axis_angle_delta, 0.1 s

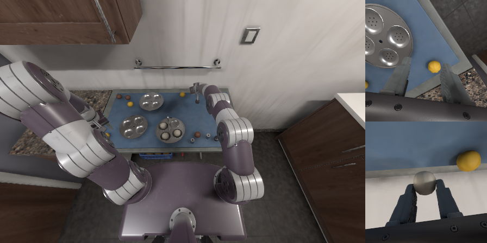R 748 -87 955, 68 14 -72, -21 98 -2, 34. L 333 428 1048, 6 5 -100, -67 74 0, 50. Base. Head 0 57. Camera 14 1 1643, 54 0 -84, 0 -100 0

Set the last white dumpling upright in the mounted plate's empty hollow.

right position: -4.8 2.0 1.5; rotation: -0.11 0.30 0.95 10.0; gripper: 3.3
left position: -0.1 0.0 0.0; rotation: 0.64 -0.76 -0.05 0.1
base: 0.0 0.0 0.0
head: 0.2 0.0
